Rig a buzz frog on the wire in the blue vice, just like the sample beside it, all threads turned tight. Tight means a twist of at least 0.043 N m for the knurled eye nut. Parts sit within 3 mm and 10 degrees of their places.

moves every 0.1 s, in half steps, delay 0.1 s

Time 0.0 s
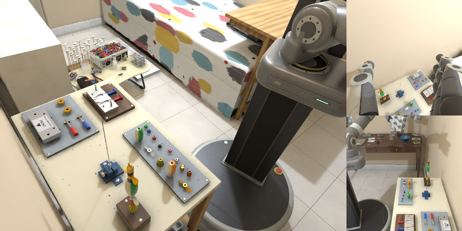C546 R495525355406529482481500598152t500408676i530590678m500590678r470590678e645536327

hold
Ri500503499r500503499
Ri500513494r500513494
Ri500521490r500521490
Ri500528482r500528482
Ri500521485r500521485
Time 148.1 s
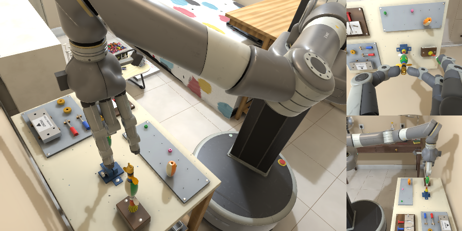C546 R466603344500600500557500418015t500479657i530596676m500517660r470601674e559565343

R511444507t500490501i500516490r500515489
R526438515t500495500i500514489m500505500r500510492
R551454527i500512491r500505496
R571474538
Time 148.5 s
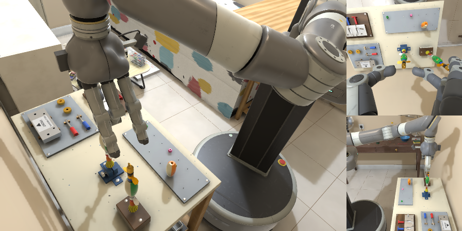C546 R468592346500600499557500418038t500468658i530616664m500529660r470616665e561556342

R577486542i500504497r500505496
R573490541i500501499r500505496
R555492532r500505495
R536496520
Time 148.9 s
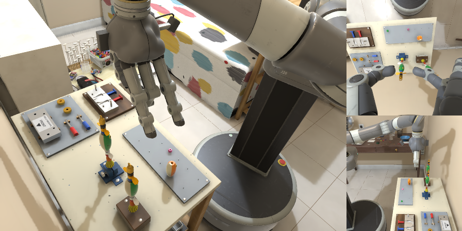C546 R484587355499600499557500418040t500467658i530624657m500530660r470621661e576551335

R518498511r500504496
R508500504
R504500501
hold
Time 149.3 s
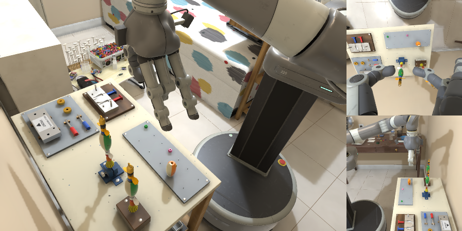C546 R490587358500600499557500418040t500467658i530624657m500530660r470621660e580550334

hold
Rr500505496
hold
hold
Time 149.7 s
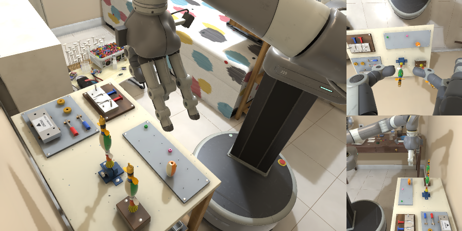C546 R490587357500600500557500418040t500467658i530624657m500530660r470623659e580550334

Rr500501499
hold
hold
hold
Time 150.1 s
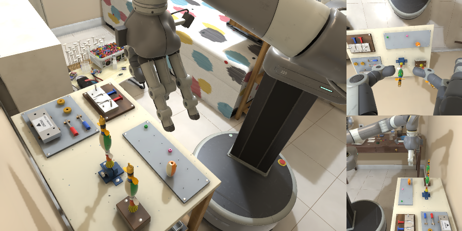C546 R490587357500600500557500418040t500467658i530624657m500530660r470625656e580550334

hold
hold
hold
hold
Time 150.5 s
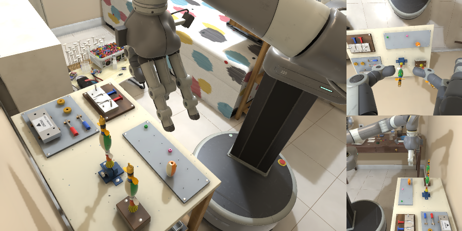C546 R490587357500600500557500418040t500467658i530624657m500530660r470625656e580550334

done
